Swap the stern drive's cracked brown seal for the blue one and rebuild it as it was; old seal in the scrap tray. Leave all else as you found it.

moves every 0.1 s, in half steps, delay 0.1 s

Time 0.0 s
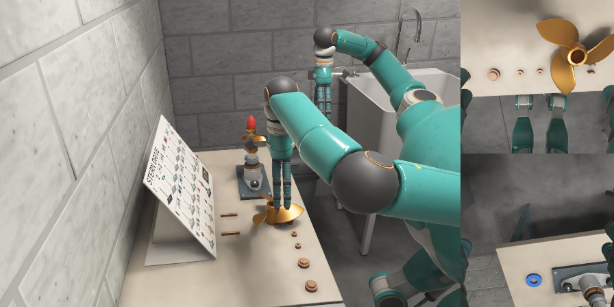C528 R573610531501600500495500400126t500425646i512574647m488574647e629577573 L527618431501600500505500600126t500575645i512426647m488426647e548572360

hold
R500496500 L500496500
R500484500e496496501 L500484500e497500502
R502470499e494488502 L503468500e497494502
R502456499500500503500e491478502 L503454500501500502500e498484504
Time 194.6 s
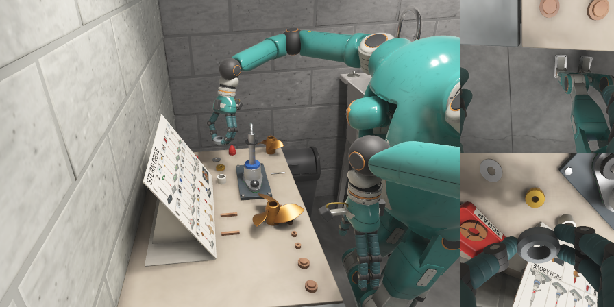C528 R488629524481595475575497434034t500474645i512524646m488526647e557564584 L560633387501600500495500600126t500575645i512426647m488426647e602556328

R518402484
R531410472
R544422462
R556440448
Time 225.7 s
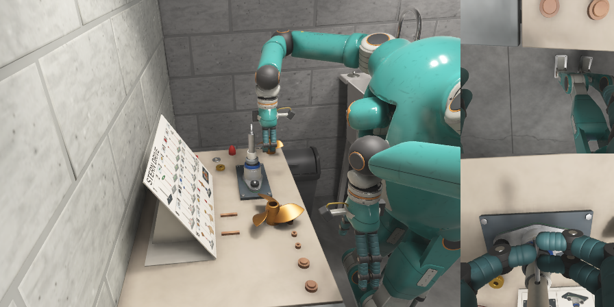C528 R526631501500600500506500400000t500491629i512507630m488507630e546562572 L560633387501600500495500600126t500575645i512426647m488426647e602556328

R496500501
hold
R498500501
hold
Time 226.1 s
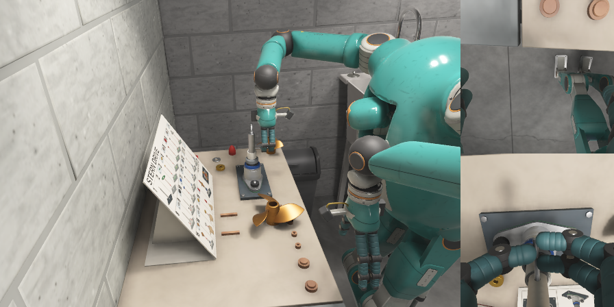C528 R525631501500600500507500400000t500491629i512507630m488506630e546562572 L560633387501600500495500600126t500575645i512426647m488426647e602556328

hold
R494500499
R487500500
R484500499
R484500499
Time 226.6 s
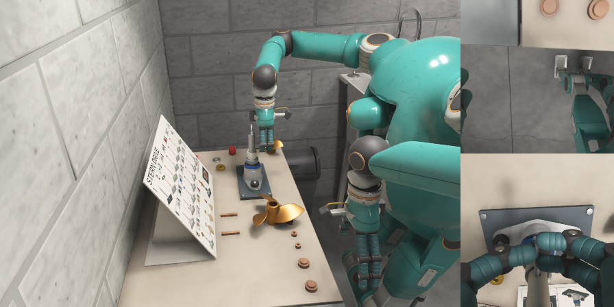C528 R523631501500600500506500400000t500491629i512507630m488506630e546562571 L560633387501600500495500600126t500575645i512426647m488426647e602556328

hold
hold
hold
Rt500503499i500498499m500498499
Rt500500499i500499500m500499500
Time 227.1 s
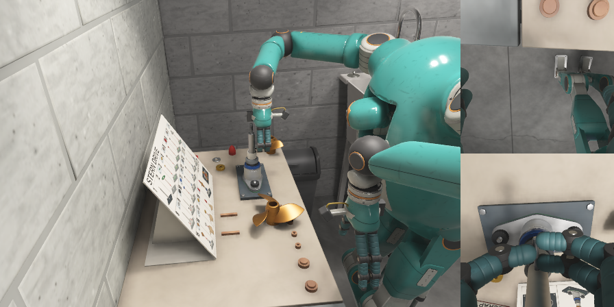C528 R522631501500600500506500400000t500491629i512507630m488506630e545562571 L560633387501600500495500600126t500575645i512426647m488426647e602556328

Rt500498500i500502500m500502500
Rt500497500i500503500m500503500
Rt500496500i500505500m500505500
Rt500496500i500506500m500507500
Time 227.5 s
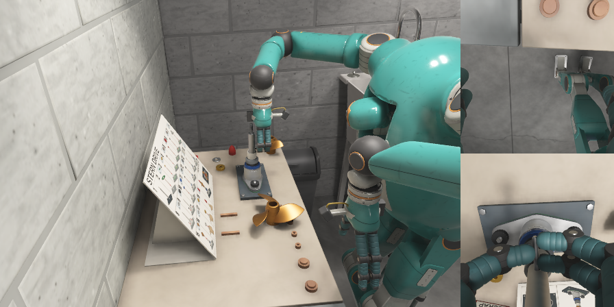C528 R522631501500600500506500400002t500489629i512508630m488508630e545562571 L560633387501600500495500600126t500575645i512426647m488426647e602556328

Rt500497500
hold
hold
hold
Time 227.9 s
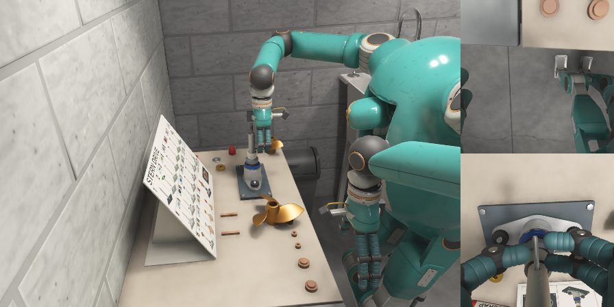C528 R522631501500600500506500400011t500485629i512513630m488514630e545562571 L560633387501600500495500600126t500575645i512426647m488426647e602556328

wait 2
R508500501
R526500501
R536502498e506494508
R538506491e502496503
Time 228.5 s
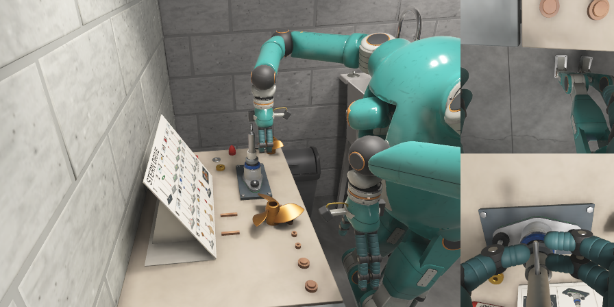C528 R524631501500600500506500400012t500485629i512514630m488515631e546562571 L560633387501600500495500600126t500575645i512426647m488426647e602556328

R526508488
R508508484
R490506487
R482502493
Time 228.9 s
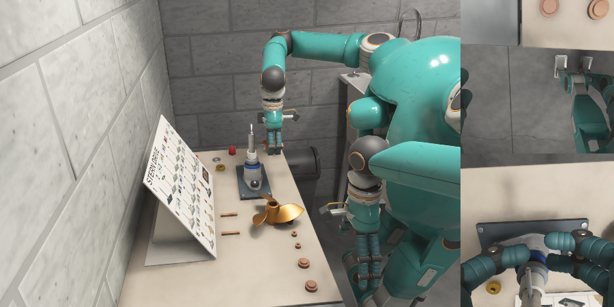C528 R529632498500600500506500400012t500485629i512514630m488515631e545562571 L560633387501600500495500600126t500575645i512426647m488426647e602556328

R482500499
R482500499
R482500499
R483500498
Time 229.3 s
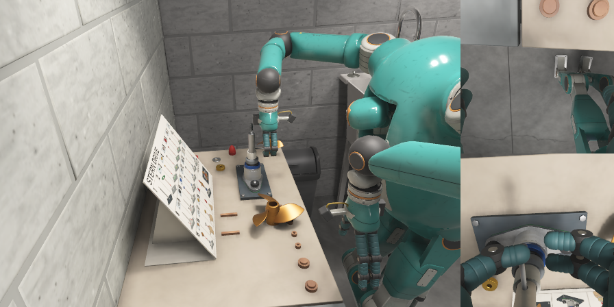C528 R525633498500600500506500400012t500485629i512514630m488515631e544563569 L560633387501600500495500600126t500575645i512426647m488426647e602556328

R486500498
hold
hold
hold
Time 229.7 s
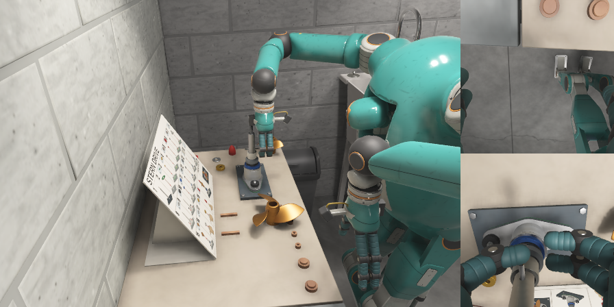C528 R523633497500600500506500400012t500485629i512514630m488515631e544563568 L560633387501600500495500600126t500575645i512426647m488426647e602556328

R511494502
R524488502
R534484502
R537482502
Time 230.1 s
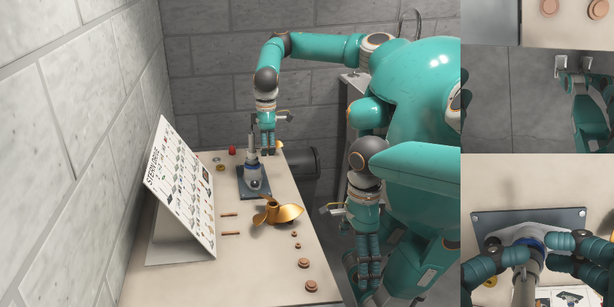C528 R525631497500600500507500400012t500485629i512514630m488515631e544562569 L560633387501600500495500600126t500575645i512426647m488426647e602556328

R534482502
R527486502
R516492501
hold
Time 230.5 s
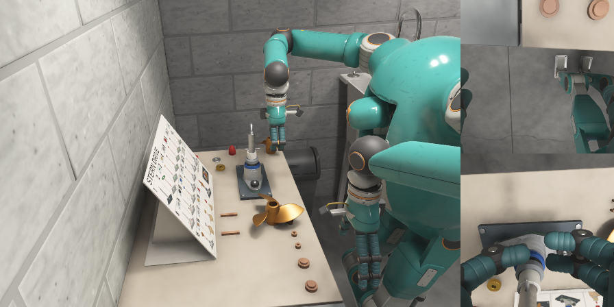C528 R532628498500600500506500400012t500485629i512514630m488515631e546560571 L560633387501600500495500600126t500575645i512426647m488426647e602556328

hold
hold
Rt500497503i500503503m500502503
Rt500486512i500515512m500514512
Rt500464518i500536518m500536517
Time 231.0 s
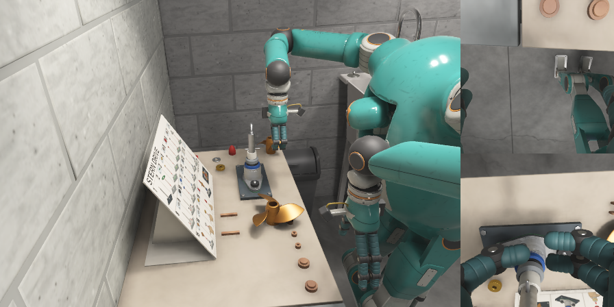C528 R533627498500600500506500400012t500485629i512514630m488515631e546560571 L560633387501600500495500600126t500575645i512426647m488426647e602556328

Rt500449513i500548513m500548513
Rt500459505i500543504m500544504
Rt500476499
Rt500488498i500513498m500512498
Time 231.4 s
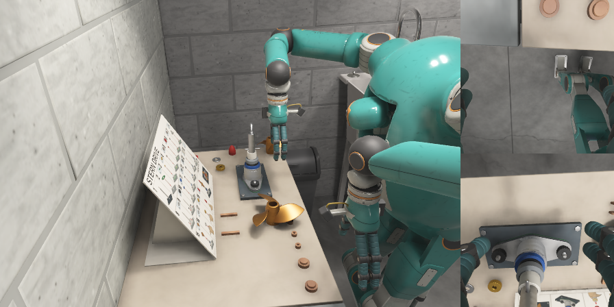C528 R533627498500600500506500400108t500437648i512561649m488562649e546560571 L560633387501600500495500600126t500575645i512426647m488426647e602556328

hold
Rt500497499
Rm500501500
R502498509500498503500t500508500i500491500m500492500
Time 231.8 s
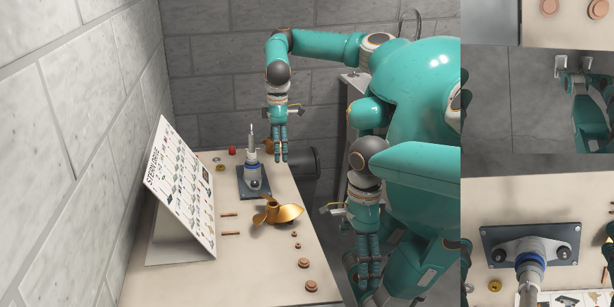C528 R533627498500600500506500400126t500425646i512574647m488574647e546560571 L560633387501600500495500600126t500575645i512426647m488426647e602556328

R504496522498494507500t500512500i500488500m500488500
R506492538497488510500t500511500i500489500
R509490548498484511500t500508499i500490499m500490499
R509488556497482512500t500506499i500489499m500490499
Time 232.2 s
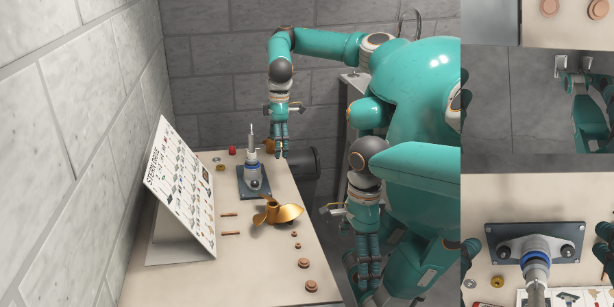C528 R533627502496600499511499401110t500436646i512563647m488563647e549559576 L560633387501600500495500600126t500575645i512426647m488426647e602556328

R508490554497480512500t500506500i500489500m500489500
R509492556497480512500t500506500i500488500m500488500
R509496556497482512500t500507500i500487500m500488500
R508498554495482514500t500508500i500488500m500488500
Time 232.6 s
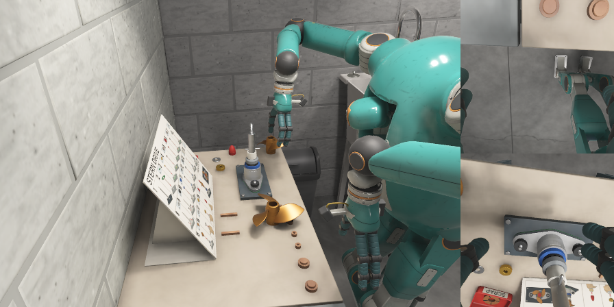C528 R535624514487599495525498403090t500444646i512550647m488550647e562555588 L560633387501600500495500600126t500575645i512426647m488426647e602556328

R506500555495482514500t500508500i500488500m500488500
R508502557495482514500t500509500i500488500m500488500
R508506554495482514500t500509500i500494500m500489500
R508510554494482512500t500509500i500495500m500495500
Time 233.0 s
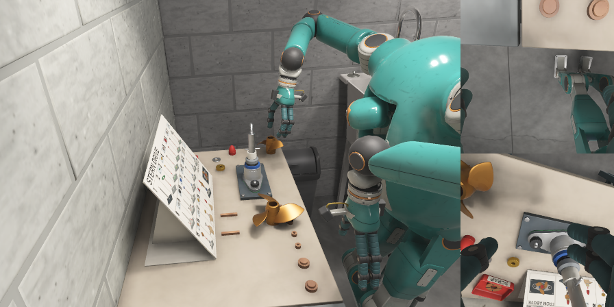C528 R536624525479597489538498408065t500453646i512535647m488536647e580551598 L560633387501600500495500600126t500575645i512426647m488426647e602556328

R508512554494482512500t500511500i500496500m500496500
R508514554495482514500t500508500i500499500m500499500
R508516554495480514500t500503499i500496499m500496499
R508518554494480512500t500503500i500499500m500499500
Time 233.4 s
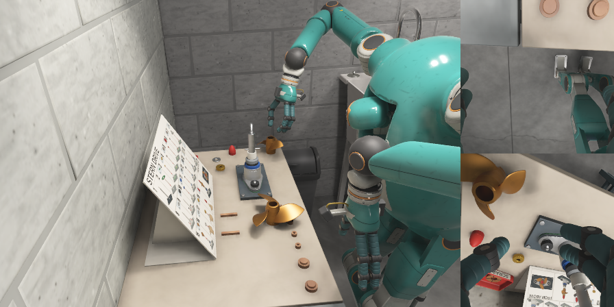C528 R538627537472594481550498414048t500465646i512530647m488530647e598544602 L560633387501600500495500600126t500575645i512426647m488426647e602556328

R508520554493482510500i500499500m500499500
R507522552493482510500t500506499i500497500m500497500
R505524554494482512500t500501500i500499500m500499500
R506524551494482512500t500504499i500497499m500497499
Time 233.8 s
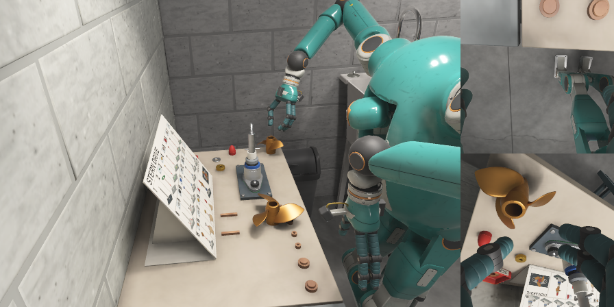C528 R540631548468590472562498422043t500468645i512528646m488528646e610538602 L560633387501600500495500600126t500575645i512426647m488426647e602556328

R505520544496484511500t500500501i500501500m500502500
R503514530498490507500
Ri500502501
hold
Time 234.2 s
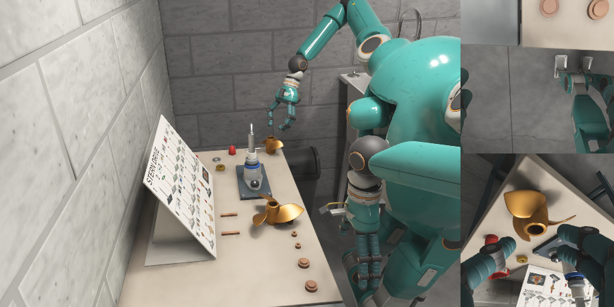C528 R540635557464587465570499428041t500470646i512528646m488528646e614537601 L560633387501600500495500600126t500575645i512426647m488426647e602556328

hold
hold
hold
hold
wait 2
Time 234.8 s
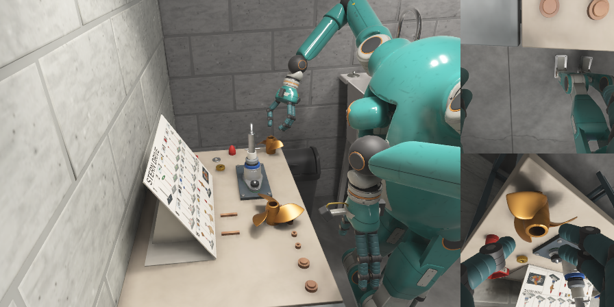C528 R540635557465587465570500429042t500470646i512529647m488529646e614537601 L560633387501600500495500600126t500575645i512426647m488426647e602556328

hold
R496508495t500503499i500498500m500499500
R491518492500498500500t500507498i500495499m500496499
R487526490t500503499i500498499m500499500
R486530488t500499500i500499500
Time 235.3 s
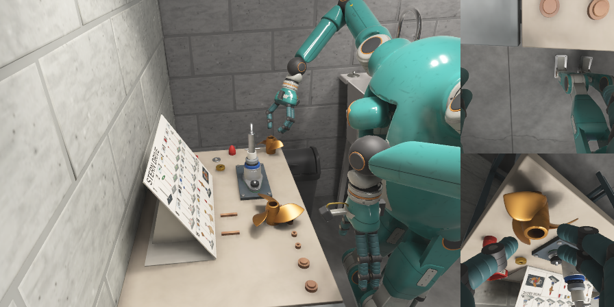C528 R539638555465587464571500429036t500474645i512526646m488527646e612538601 L560633387501600500495500600126t500575645i512426647m488426647e602556328

R487530490t500498501i500501501
R490524490
R492514493
R498506497
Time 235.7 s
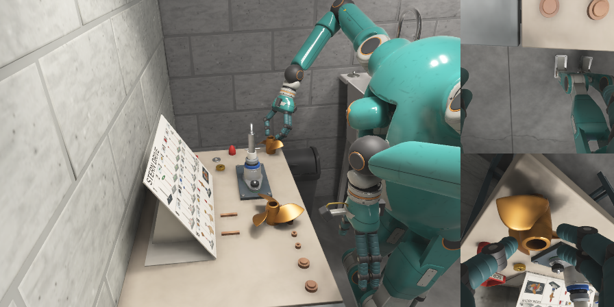C528 R537643553465587464571500429038t500472645i512527647m488527646e606543603 L560633387501600500495500600126t500575645i512426647m488426647e602556328

hold
hold
hold
R497504500
R496506498
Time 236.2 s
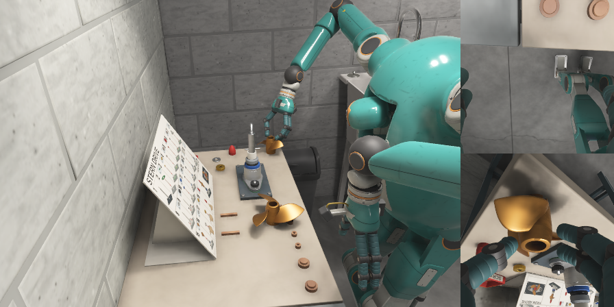C528 R537644553465587464571500429038t500472646i512527647m488527646e605543603 L560633387501600500495500600126t500575645i512426647m488426647e602556328

R496508498
R496510495
R496510495
R496508495
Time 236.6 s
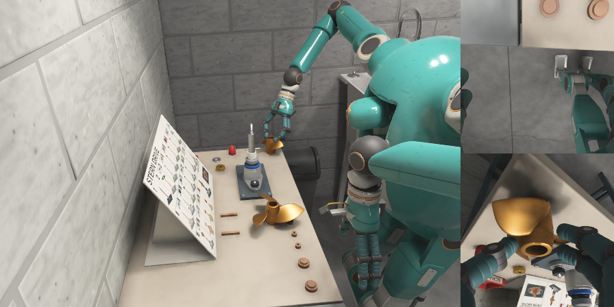C528 R536646552465587464571500429038t500472646i512527647m488527646e603545603 L560633387501600500495500600126t500575645i512426647m488426647e602556328

hold
hold
R500500500
hold
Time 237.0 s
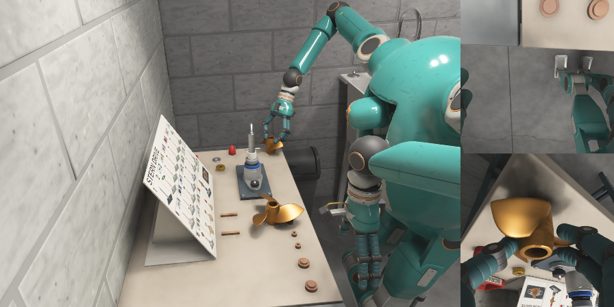C528 R536647552465587465571500429038t500472646i512527647m488527646e602546603 L560633387501600500495500600126t500575645i512426647m488426647e602556328

Rt500504500i500495500m500497501
Rt500505500i500494500m500496501
Rt500501500i500494500m500495500
Rt500499500i500494500m500494500
Ri500499499m500494499
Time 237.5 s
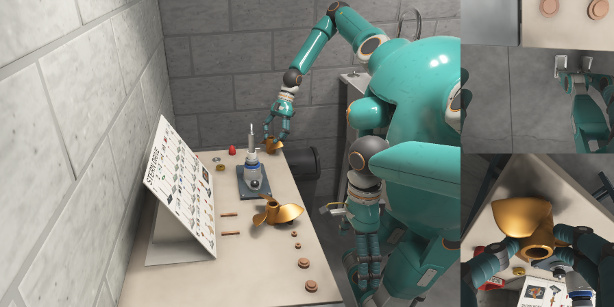C528 R535647552465587465571500429033t500474646i512523647m488524647e602546603 L560633387501600500495500600126t500575645i512426647m488426647e602556328

Rm500494500
Rm500494499
Rt500502500i500498500m500499500
Rt500514496i500489497m500491497
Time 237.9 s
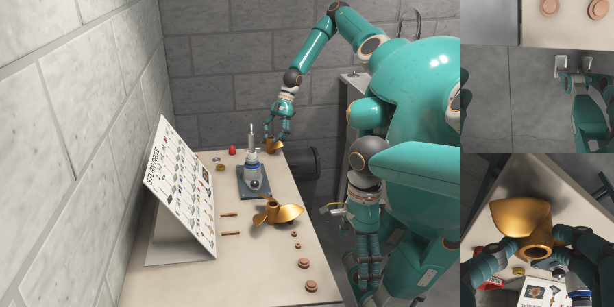C528 R536647552465587464571500429032t500472646i512522647m488520647e602546603 L560633387501600500495500600126t500575645i512426647m488426647e602556328

Rt500526490i500481493m500482493
Rt500533484i500475489m500475488
Rt500527488i500479492m500480491
Rt500522491i500482494m500483493
hold
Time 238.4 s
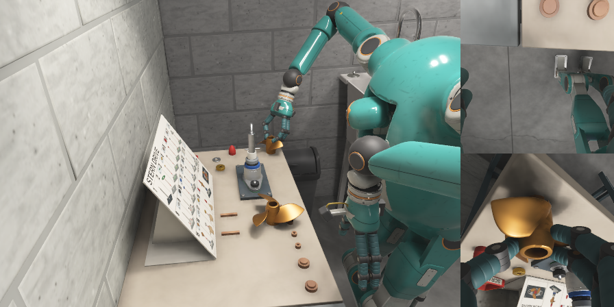C528 R535647552465587465571500429027t500476645i512520646m488518646e602546603 L560633387501600500495500600126t500575645i512426647m488426647e602556328

hold
R500488500
R500472500
R499452498500498503500t500523491i500481493m500481493
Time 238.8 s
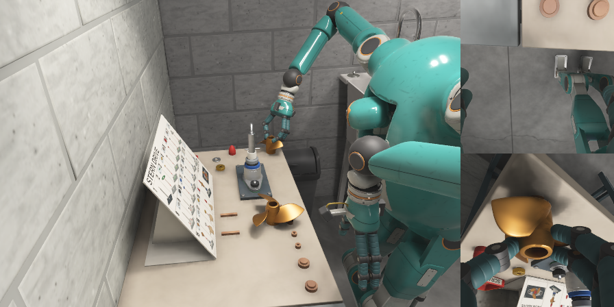C528 R536646552465587465571499429027t500475645i512521646m488519646e603545603 L560633387501600500495500600126t500575645i512426647m488426647e602556328

R502436499t500526489i500478491m500479491
R501418502t500529487i500476490m500477490
R501404502500498500500t500530486i500475489m500475489
R500396500
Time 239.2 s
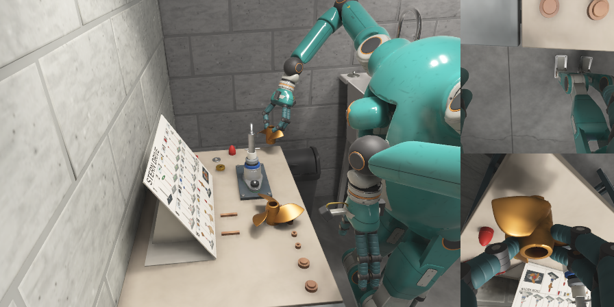C528 R536633552465586464571500430027t500476645i512520646m488519646e610539602 L560633387501600500495500600126t500575645i512426647m488426647e602556328

R499396496500498500500
R497396490500498500500
R493398480500498500500
R486404465500498500500
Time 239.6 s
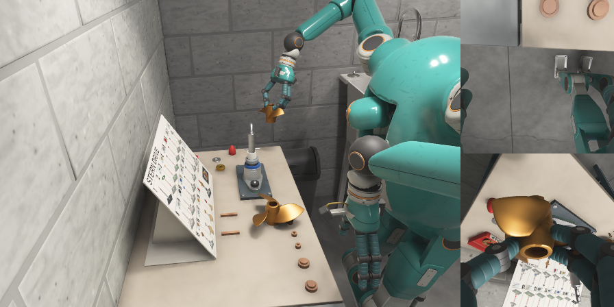C528 R535611551465587464572500431027t500476645i512520646m488518646e620533599 L560633387501600500495500600126t500575645i512426647m488426647e602556328

R480412450497496500500
R472430433
R466446421500498500500
R461466412500498500500
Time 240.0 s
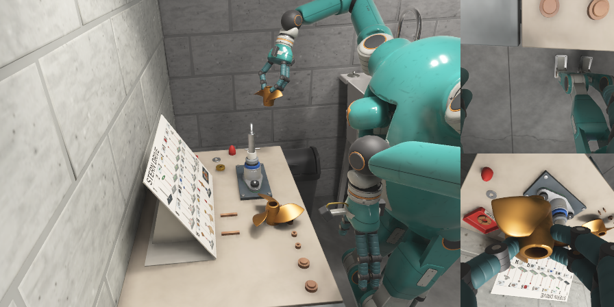C528 R531593541466587463574500433027t500476645i512520646m488518646e615534600 L560633387501600500495500600126t500575645i512426647m488426647e602556328

R459480406498496501500
R460494403
R461500404
R463504410500498500500
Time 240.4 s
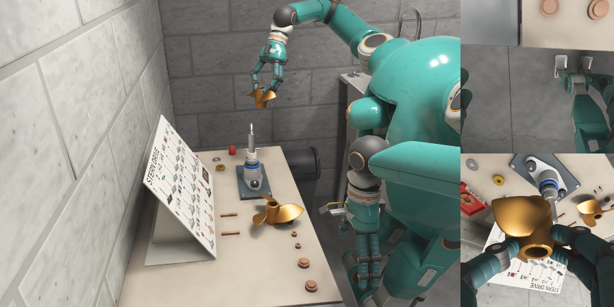C528 R523589521467587463575500434027t500476645i512520646m488518646e590543600 L560633387501600500495500600126t500575645i512426647m488426647e602556328

R466506418
R475506434
R484502455
R493500478
